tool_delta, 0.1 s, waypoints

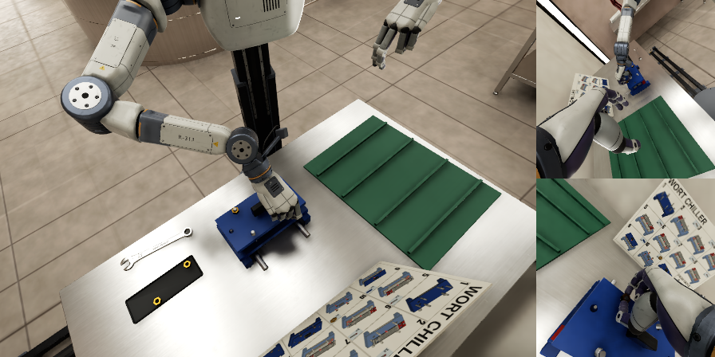R -24 659 353, 0 100 0, 67 0 -74, 5, tips 18 32 106, 18 60 108, 6 45 64, -10 42 57, -22 41 52. L 245 398 610, 0 100 0, 78 0 63, 70, tips 15 -5 125, 24 -89 125, 6 -89 125, -10 -40 66, -22 -40 59. Base. Camera 745, -9 82 57, 99 10 0

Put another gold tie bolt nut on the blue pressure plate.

R500499500500500551495t499503498i501494497r501499501l501499501 L500500500499500500501t500500500i500500500m500499500l500500500 B500500500
